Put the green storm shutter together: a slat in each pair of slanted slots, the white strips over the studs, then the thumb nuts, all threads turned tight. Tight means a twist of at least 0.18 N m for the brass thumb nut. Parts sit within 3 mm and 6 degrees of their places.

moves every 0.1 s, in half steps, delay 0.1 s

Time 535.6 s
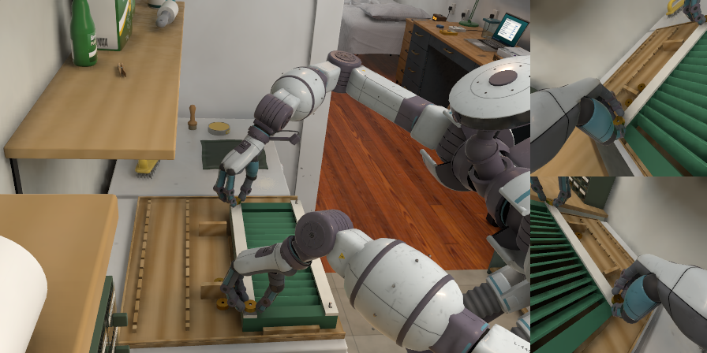C529 R494688559496600497419495441017t520538653i534576654m509576654e573631678 L509687456496600501595504470018t522457652i533419654m508419654e621652374

R500498498500520500500 L500500502500518500500
R500498498502514500500 L500500502500514500500
R500498498502512500500 L500500504500512498500
R500498498500512500500 L500500502502512498500
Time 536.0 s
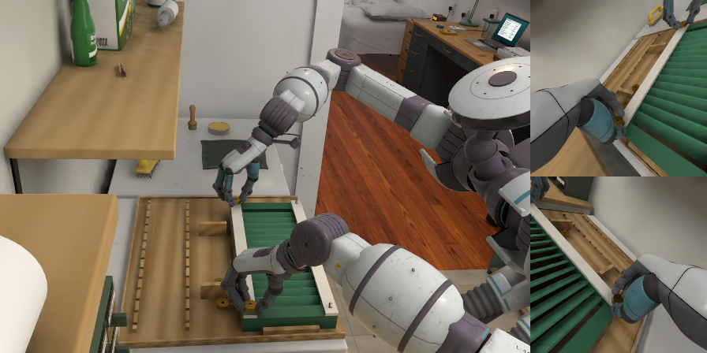C529 R494688559496600498412495454017t520538653i534576655m509576654e572629676 L508687456496600501590504457018t522457652i533419654m508419654e622653373

R500498498500514500500 L500500502502514500500
R502498498500520500500 L500500502500522500500
R500498496502530500500 L500500504500530500500
R500498496502536500500 L500500504500536500500e489500505
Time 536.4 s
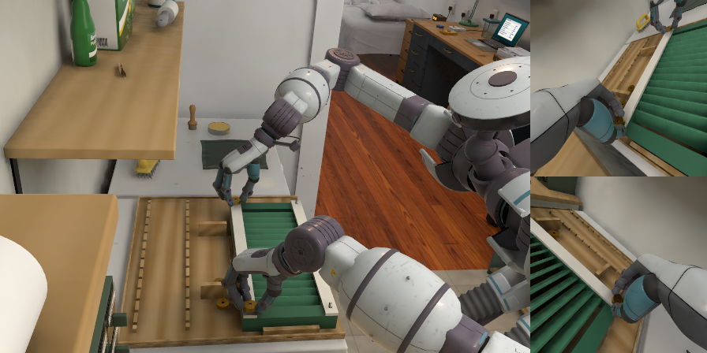C529 R494688559496600498406495466017t520538653i534576655m509576654e571628675 L508687456496600502583504445018t522458652i533420654m508419654e622654373

R502498496500536502500 L500500502500538498500
R500498498500528502500 L502500504500530498500
R500498498502520500500 L501500506500520498500
R500498498502514500500t507524492 L502500504500514500500t499479493m500508497
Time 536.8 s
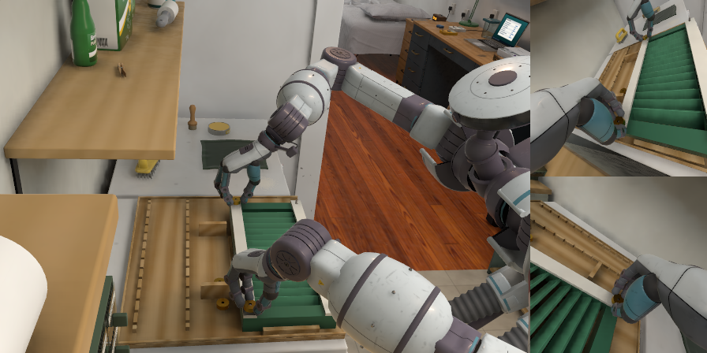C529 R495688559495600499401495489017t520538653i534576655m509576654e568626671 L508686456497600503568504427017t523458652i533420654m508420654e620654374

R500498498500512500500 L502500504500512500500
R500498498500512500500e492488487 L502500504500512498500
R500498496502512500500 L502502504500514498500
R500498496502512500500 L502502504500514500500
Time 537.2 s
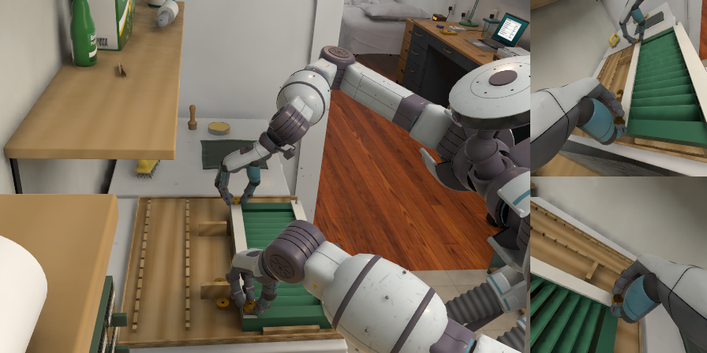C529 R495687559495600500400495498017t522538653i534576655m509576654e566625669 L508686456497600503562504421017t523458653i533420654m508420654e618655375

R500498498500512500500 L502500504500514500500t497479492m501508497
R500498498500512500500 L502502504500514498500
R500498498500514500500 L502502504500512498500
R500498496500514500500 L502502504500512498500
